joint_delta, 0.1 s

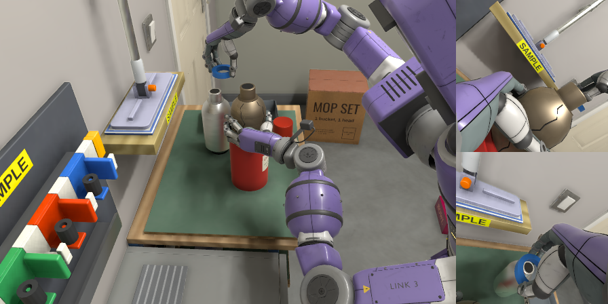R joints -13 105 70 101 -106 95 -123, 487 -447 1153, 0 0 -100, 79 -62 0, 52, tips 16 14 124, 21 79 125, 4 82 125, -12 75 122. L joints 84 -9 -81 98 -21 -54 159, 431 -345 1062, 11 -99 0, -99 -11 0, 89, tips 14 9 123, 21 -99 126, 4 -93 126, -12 -94 122. Torso joints 391. Base. Camera 494 434 1575, -1 -78 -63, -100 5 -5

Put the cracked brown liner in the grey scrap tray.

R475479473477475440477485t502542487i499474494m501484496r501495499 L500500500501500500500485t505450499i500521502m501513499r500507500 B500500500
